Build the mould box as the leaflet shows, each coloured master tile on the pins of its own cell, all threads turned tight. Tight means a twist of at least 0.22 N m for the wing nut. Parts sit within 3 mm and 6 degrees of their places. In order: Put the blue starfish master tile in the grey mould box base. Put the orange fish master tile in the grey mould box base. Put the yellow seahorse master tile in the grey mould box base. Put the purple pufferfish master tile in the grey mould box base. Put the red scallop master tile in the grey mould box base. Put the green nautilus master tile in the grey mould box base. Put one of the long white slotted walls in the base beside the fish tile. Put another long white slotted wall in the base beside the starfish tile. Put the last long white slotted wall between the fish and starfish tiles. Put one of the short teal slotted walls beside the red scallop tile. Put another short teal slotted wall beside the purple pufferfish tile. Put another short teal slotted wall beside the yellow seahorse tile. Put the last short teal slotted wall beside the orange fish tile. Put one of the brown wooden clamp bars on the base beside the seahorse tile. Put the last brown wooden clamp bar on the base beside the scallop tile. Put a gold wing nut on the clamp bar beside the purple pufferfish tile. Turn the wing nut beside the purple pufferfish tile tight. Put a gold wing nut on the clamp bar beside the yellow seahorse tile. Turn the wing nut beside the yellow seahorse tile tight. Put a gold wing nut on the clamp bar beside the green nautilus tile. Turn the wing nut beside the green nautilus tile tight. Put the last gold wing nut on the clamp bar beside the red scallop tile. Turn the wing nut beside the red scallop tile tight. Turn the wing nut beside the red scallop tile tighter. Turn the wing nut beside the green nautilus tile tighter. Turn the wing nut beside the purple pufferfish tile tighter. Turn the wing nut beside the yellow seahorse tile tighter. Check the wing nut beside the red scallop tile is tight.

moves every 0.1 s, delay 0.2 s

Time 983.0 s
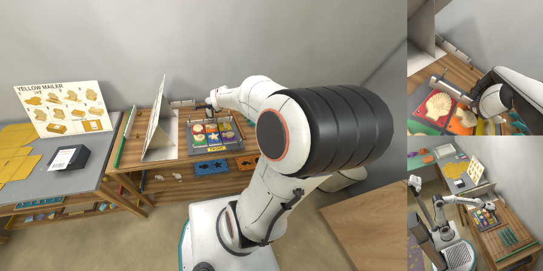C550 R512640407501600506489494599002t521553677i535576678m510577678r486561579l469559572e535527281

Rt500498500i500503500m500503500
Rt500493500i500508500m500508500r500497504l501498504
Rt500494500m499506500r500496505l500498504
Rt500497500i499505500r500498508l501497508
Rr500499505l500499505
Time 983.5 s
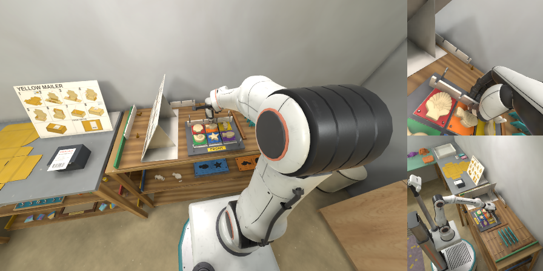C550 R512640406501600506489494599014t521548676i535583678m510585678r486559582l469558575e535527281

Rr500500503l501500504
Rr500500503l501500502
Rr500500503l501500502
Rr500500503l500500502
Rt500498500r500500503l500500502
R501496499t500498501
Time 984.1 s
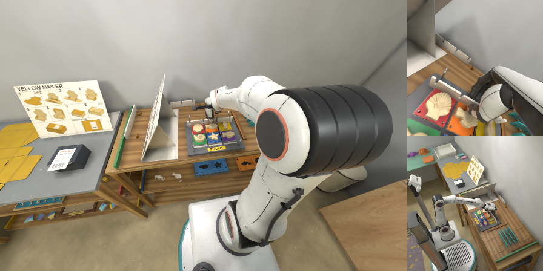C550 R512640406501600506489494599017t521547676i534586678m509586678r486558590l470556582e535527281

R501488499l501499501
R501482499
R500482499t500501499
R500487499
R500494500
